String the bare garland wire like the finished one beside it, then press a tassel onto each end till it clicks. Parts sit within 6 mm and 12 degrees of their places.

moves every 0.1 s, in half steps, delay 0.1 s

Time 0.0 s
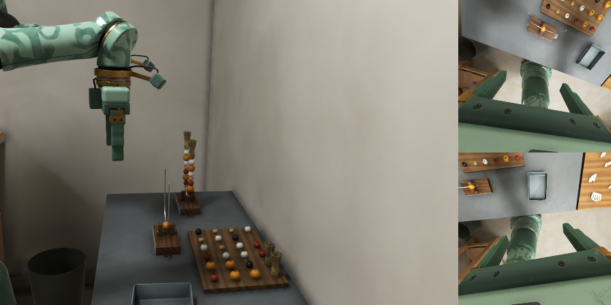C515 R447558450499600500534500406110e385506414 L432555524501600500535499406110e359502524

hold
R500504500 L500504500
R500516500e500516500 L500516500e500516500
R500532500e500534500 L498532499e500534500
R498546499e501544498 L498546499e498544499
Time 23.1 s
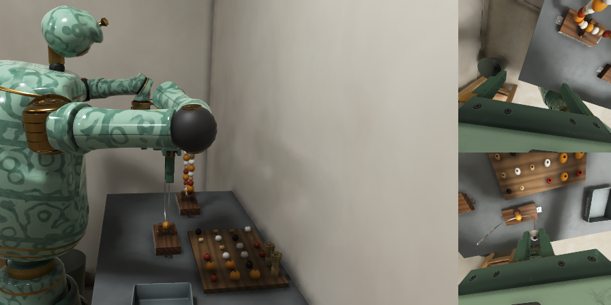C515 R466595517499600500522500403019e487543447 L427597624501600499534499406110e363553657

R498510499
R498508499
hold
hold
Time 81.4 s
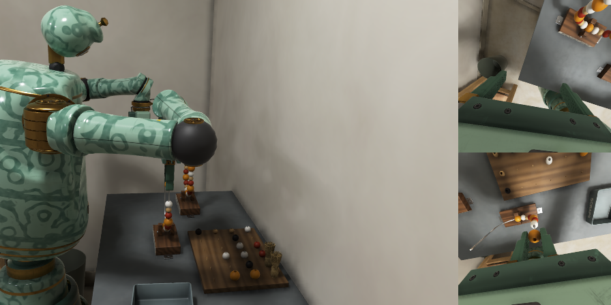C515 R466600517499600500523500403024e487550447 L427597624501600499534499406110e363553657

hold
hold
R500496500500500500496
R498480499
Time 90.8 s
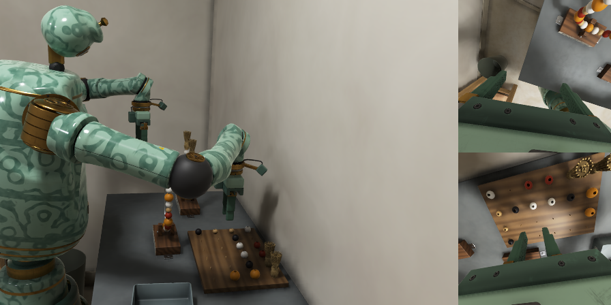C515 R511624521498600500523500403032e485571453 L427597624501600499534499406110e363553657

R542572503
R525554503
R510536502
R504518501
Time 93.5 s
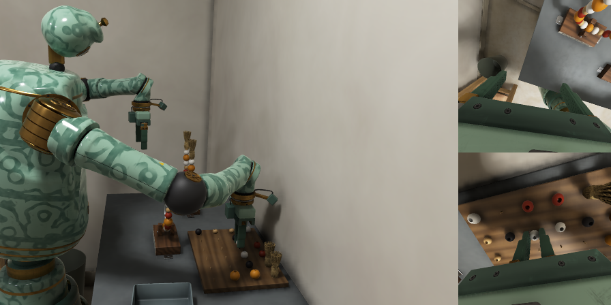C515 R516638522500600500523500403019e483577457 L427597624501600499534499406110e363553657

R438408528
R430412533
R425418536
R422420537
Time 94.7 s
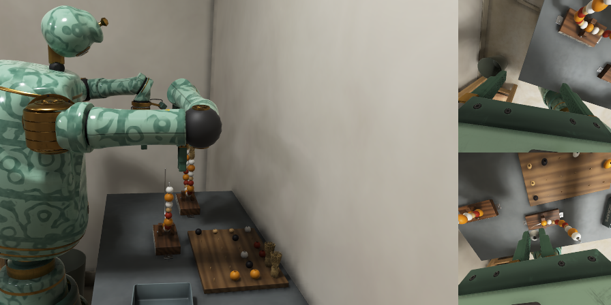C515 R468591544500600500523500403019e488542477 L427597624501600499534499406110e363553657

R453502523
R479518511
R492516503
hold
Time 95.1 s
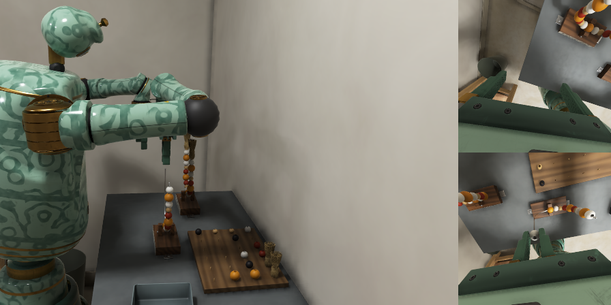C515 R459593548499600500523500403019e487543482 L427597624501600499534499406110e363553657

hold
hold
R501500498
R501504498
R498508499
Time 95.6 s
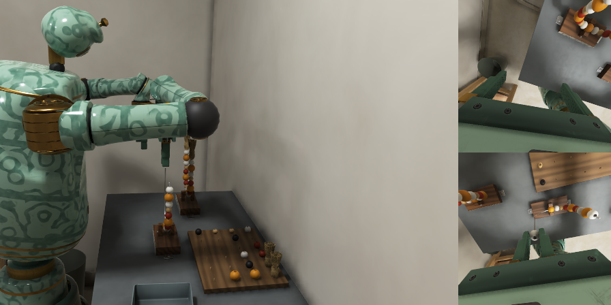C515 R459593548499600500523500403019e487544482 L427597624501600499534499406110e363553657

R498510499
R500512500
R501512498
R501510498
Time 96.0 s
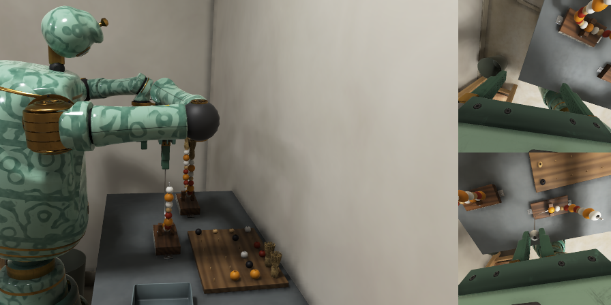C515 R459595548499600500523500403019e488545482 L427597624501600499534499406110e363553657

hold
hold
hold
R498500499
R498502499
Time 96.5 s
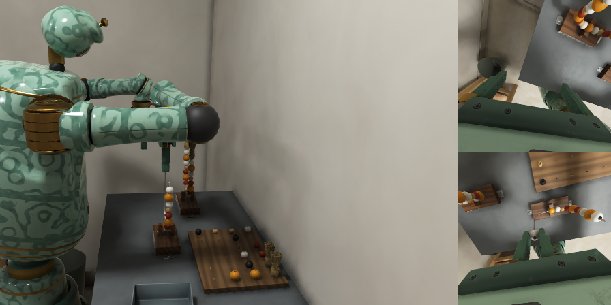C515 R459597548499600500523500403019e488546482 L427597624501600499534499406110e363553657

R498514499
R498526499
R500540500e500540500
R500548500
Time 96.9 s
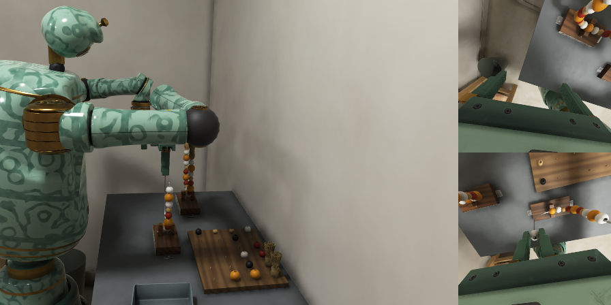C515 R459602548499600500523500403019e488551482 L427597624501600499534499406110e363553657

R500544500
R498534499
R498520499
R498512499502500501513
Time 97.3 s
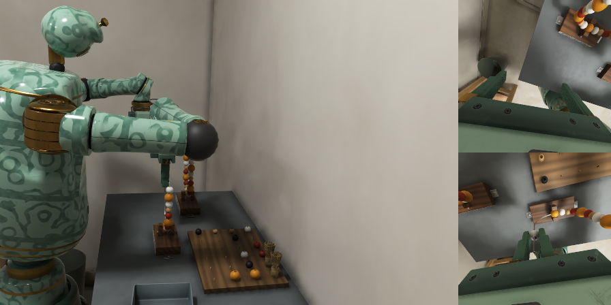C515 R459609548499600500523500403019e487557482 L427597624501600499534499406110e363553657

hold
hold
hold
R500496500500500500497
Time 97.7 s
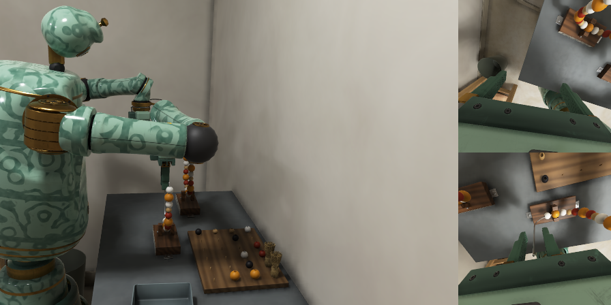C515 R459610548499600501523501403032e487558481 L427597624501600499534499406110e363553657

R500480500
R500460500
R498434499e501450503
R501418498e499438502
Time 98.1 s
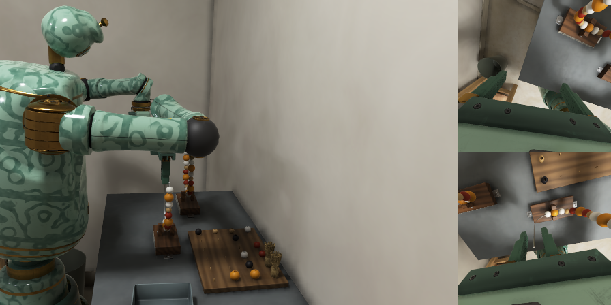C515 R459602548499600501523501403029e488551481 L427597624501600499534499406110e363553657

R511428498e500446496
R527456495e500468489
R554496493e504508478
R576530490e506538472
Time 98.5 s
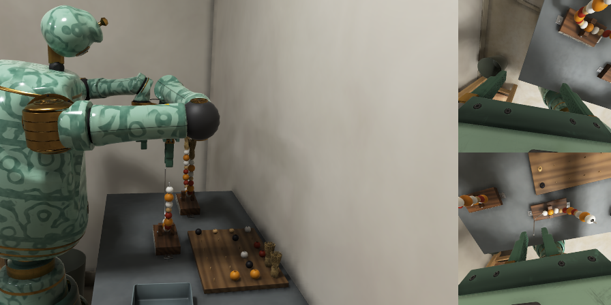C515 R465593548499600501523501403029e488545479 L427597624501600499534499406110e363553657

R585558489e505560474
R585572489e501568475
R579582489e497572480
R574588490e493574485
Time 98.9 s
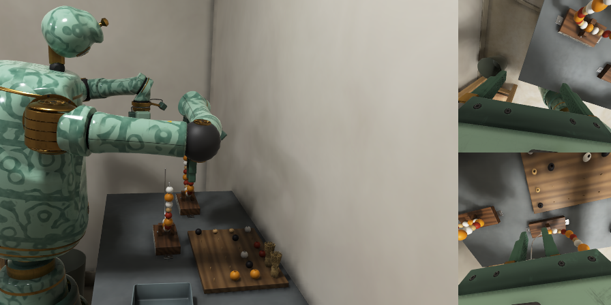C515 R483607546498600500523501403029e488558473 L427597624501600499534499406110e363553657

R569594492e488574491
R563596492e485570494
R548592492e481564499
R534584496
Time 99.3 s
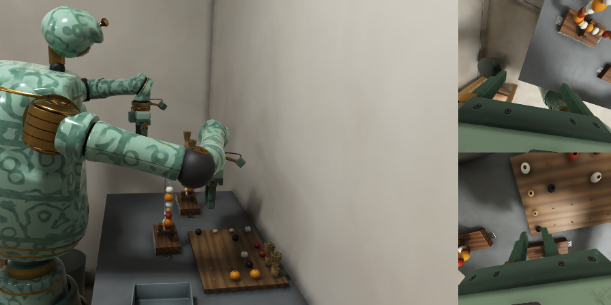C515 R496627544498600500523501403029e485573472 L427597624501600499534499406110e363553657

R520564499
R506544500
R502520501
R500506500501500498500
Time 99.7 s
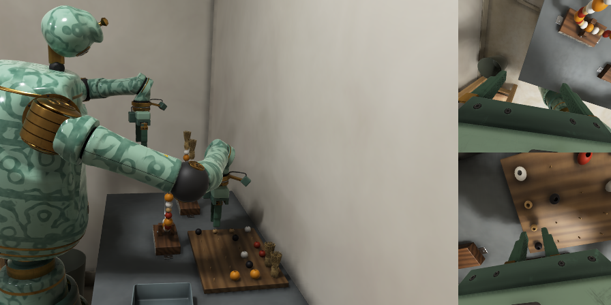C515 R499637544498600500523501403029e483579473 L427597624501600499534499406110e363553657

hold
hold
hold
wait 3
R500512500
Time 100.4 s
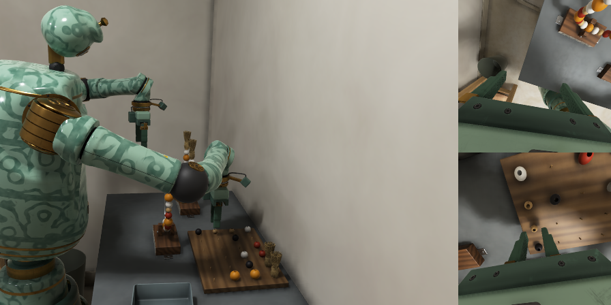C515 R499637544499600501523501403029e483579473 L427597624501600499534499406110e363553657

R500526500
R500530500
R500524500
R498516499
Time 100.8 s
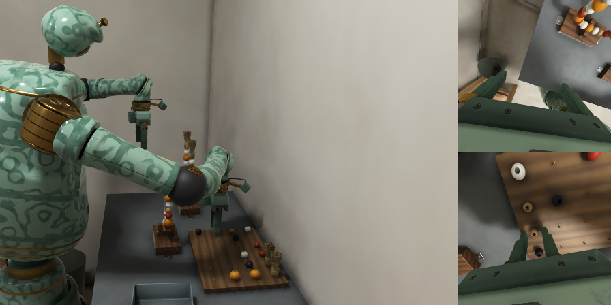C515 R499643544499600501523501403029e482582473 L427597624501600499534499406110e363553657

R498508499
hold
hold
R500500500500500500471
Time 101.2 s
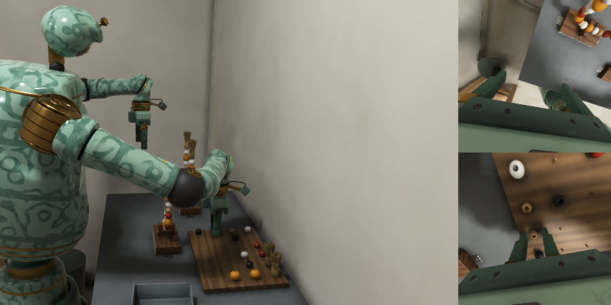C515 R499644544499600501523501403029e481583473 L427597624501600499534499406110e363553657

hold
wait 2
R498496499
R498482499
R497460501
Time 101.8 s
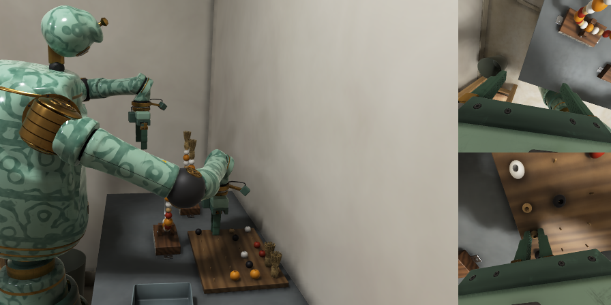C515 R499643544499600501523501403015e482582473 L427597624501600499534499406110e363553657

R487432501
R473410503
R458400503
R447398505
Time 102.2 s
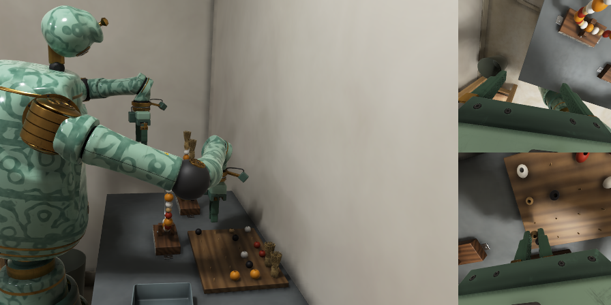C515 R495628544499600501523501403015e486572472 L427597624501600499534499406110e363553657

R438400505
R433404507
R429410507e508432518
R424412508e504430523
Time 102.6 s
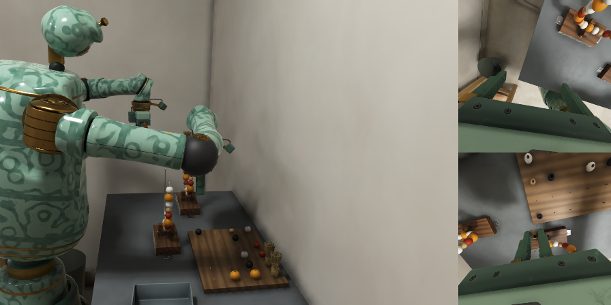C515 R482608546500600501523501403015e488557474 L427597624501600499534499406110e363553657

R420418508e500428528
R417428509e495430530
R426452508e493450529
R440476507e493470525
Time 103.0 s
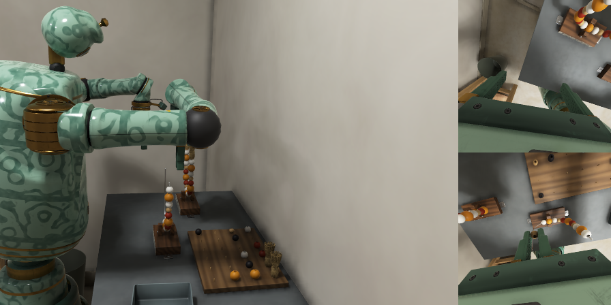C515 R466591548500600501523501403015e488543479 L427597624501600499534499406110e363553657

R460504504e496494518
R480518501500500500500e499512508
R494516500
hold
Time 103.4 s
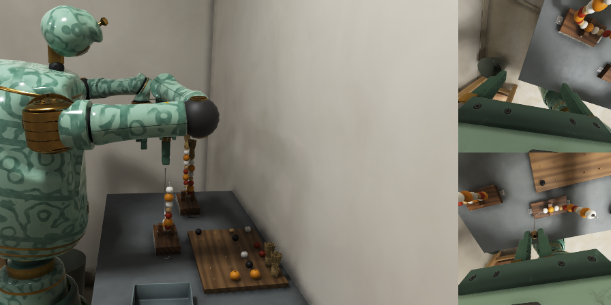C515 R459593548499600500523500403015e487544482 L427597624501600499534499406110e363553657

R500500500
hold
hold
R500504500
R498508499
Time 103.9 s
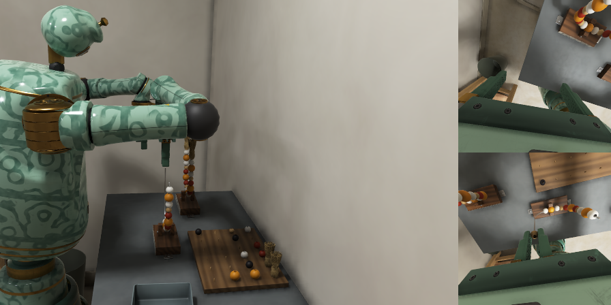C515 R459593548499600500523500403015e487544482 L427597624501600499534499406110e363553657

R498510499
R499512497
R499512497
R500510500
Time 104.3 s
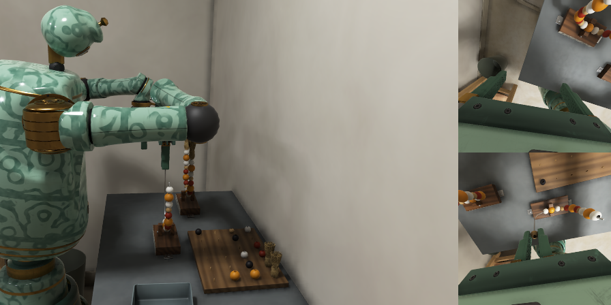C515 R459596548499600500523500403015e488546482 L427597624501600499534499406110e363553657

hold
hold
R498500499
hold
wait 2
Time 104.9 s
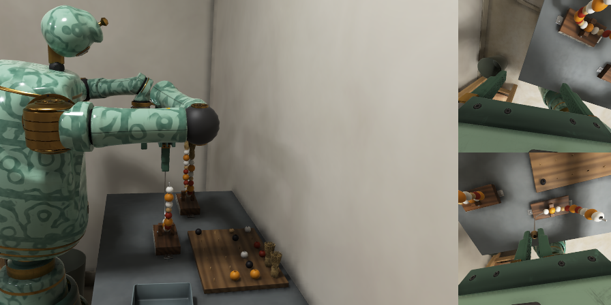C515 R459597548499600500523500403015e488547482 L427597624501600499534499406110e363553657

R498512499
R498526499
R500540500
R500544500e501542498
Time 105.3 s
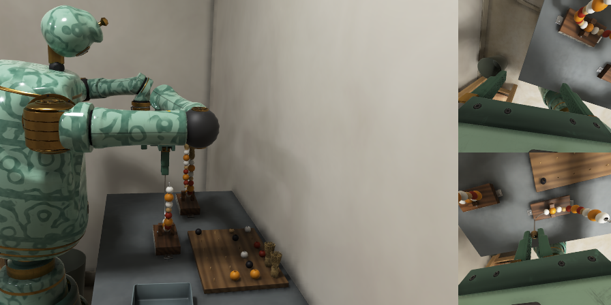C515 R459602549499600500523500403015e488550482 L427597624501600499534499406110e363553657

R501542498e499542497
R501532498
R500520500
R498512499500500500513
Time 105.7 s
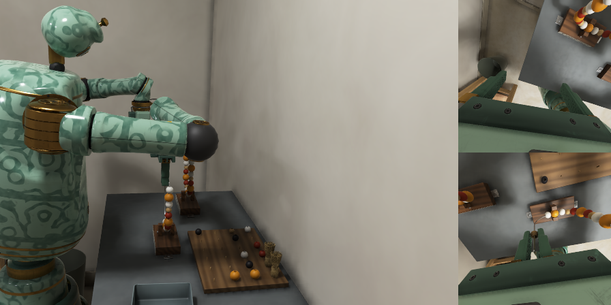C515 R459609548499600500523500403015e487557482 L427597624501600499534499406110e363553657

hold
hold
hold
R498496499500500500505
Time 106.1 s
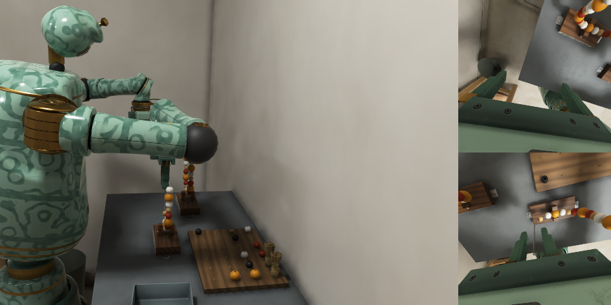C515 R459610548499600500523500403028e487558481 L427597624501600499534499406110e363553657

R500482500
R500462500
R500436500501500498500
R501424498e502442501
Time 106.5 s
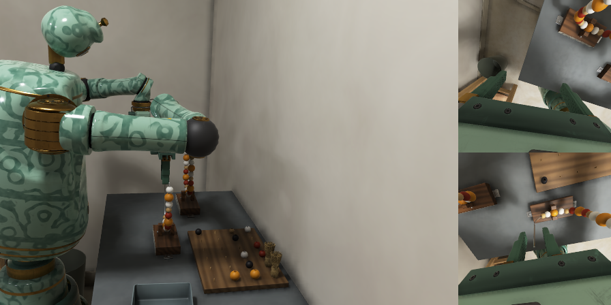C515 R459602548499600500523500403033e488551482 L427597624501600499534499406110e363553657

R515436493501500496500e501456492
R535460487501500496500
R564490477500500494500
R589514469500500494500
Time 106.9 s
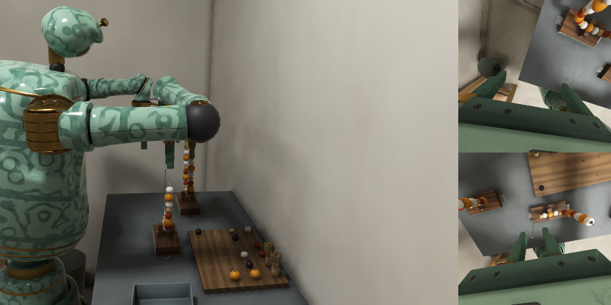C515 R466593546503600501523500403033e488545477 L427597624501600499534499406110e363553657

R601530465500500494500e506544445
R603536464502500494500
R601544464502500494500
R601548464501500492500
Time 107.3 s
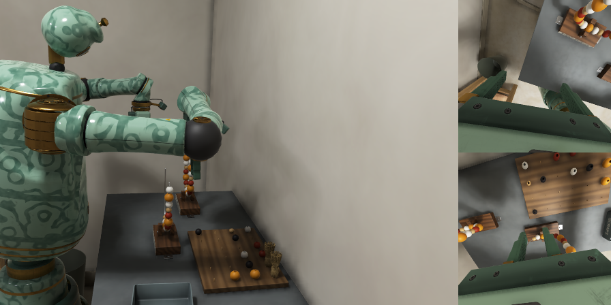C515 R488601539506600502523501403033e489555466 L427597624501600499534499406110e363553657

R599552465501500492500
R596554466501500492500e491556473
R594560467501502492500
R593564469
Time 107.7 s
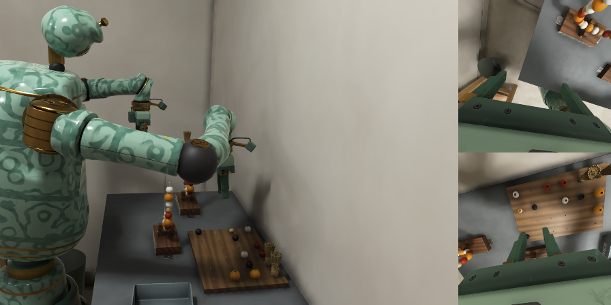C515 R509612531511599503523500403033e487566460 L427597624501600499534499406110e363553657

R589568469502500494500
R582572471503498493500
R569574477
R553572484
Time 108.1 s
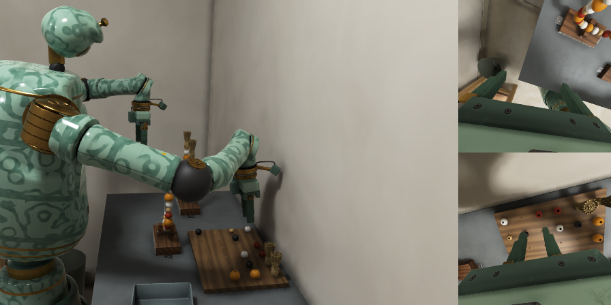C515 R526628525513599504523501403033e485575459 L427597624501600499534499406110e363553657

R531558492
R513540499
R504518500
R499504502
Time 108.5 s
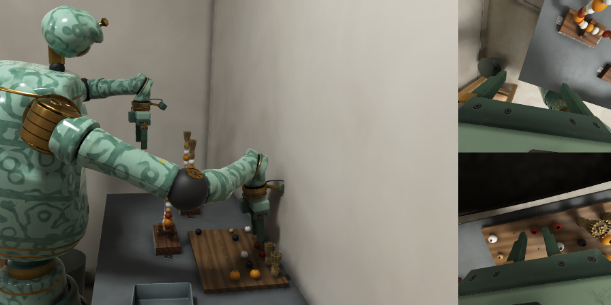C515 R530637524514599504523501403033e483579461 L427597624501600499534499406110e363553657

hold
hold
R498500499
hold
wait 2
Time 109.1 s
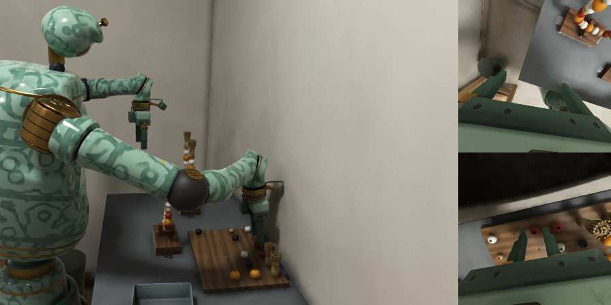C515 R530637524514599504523501403033e483579461 L427597624501600499534499406110e363553657

R500512500
R500526500
R500530500
R500524500
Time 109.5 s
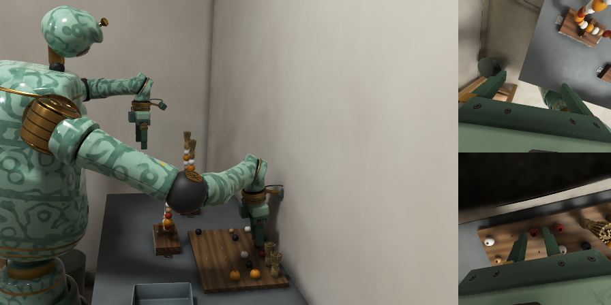C515 R530641524514599504523501403033e482581462 L427597624501600499534499406110e363553657

R498516499
R498508499
R500502500
hold
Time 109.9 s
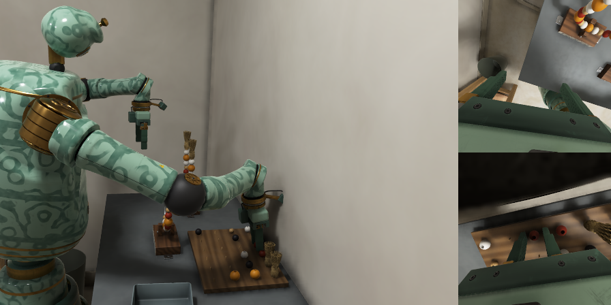C515 R530644524514599504523501403033e482582462 L427597624501600499534499406110e363553657

hold
R500498500500500500467
hold
hold
hold
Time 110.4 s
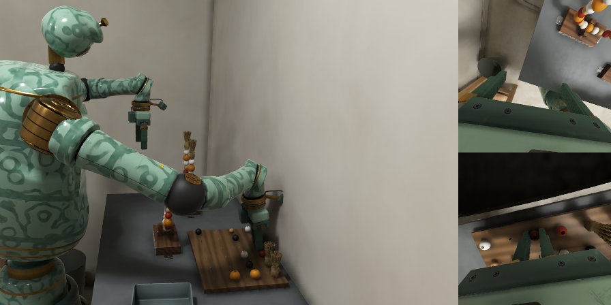C515 R530644524514599504523501403019e482582462 L427597624501600499534499406110e363553657

R498496499
R498482499
R493462502
R476440508
R454422515
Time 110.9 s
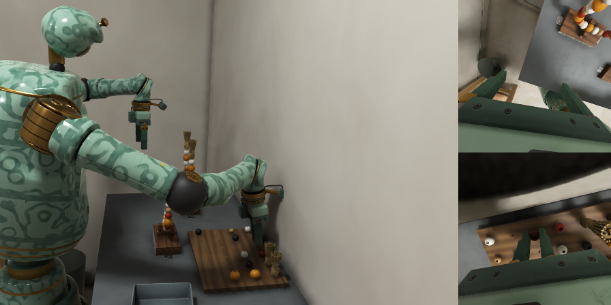C515 R528637525515599504523501403019e483579460 L427597624501600499534499406110e363553657

R437416521
R424420525
R417426528
R415428528
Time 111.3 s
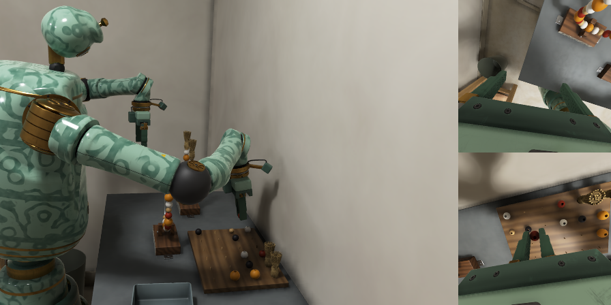C515 R514620530515599504523501403019e486572458 L427597624501600499534499406110e363553657

R412430529
R411432531
R409436532
R407438531
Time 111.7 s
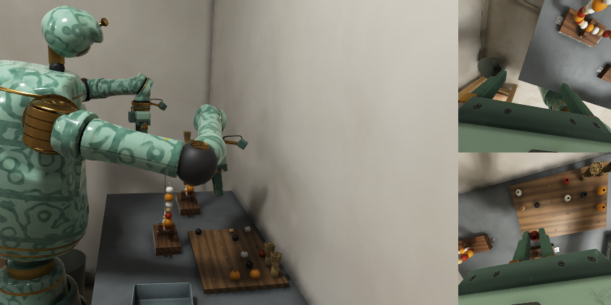C515 R495605536515599504523501403019e488561462 L427597624501600499534499406110e363553657

R407440531
R404442532
R402448533e497440559
R402456533e491444563
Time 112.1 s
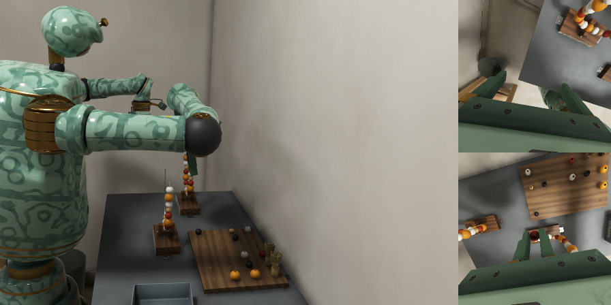C515 R476593543515599504523500403019e489547472 L427597624501600499534499406110e363553657

R411472531e488454560
R424488525e489472551
R451508516e493498536
R478518507e497512518
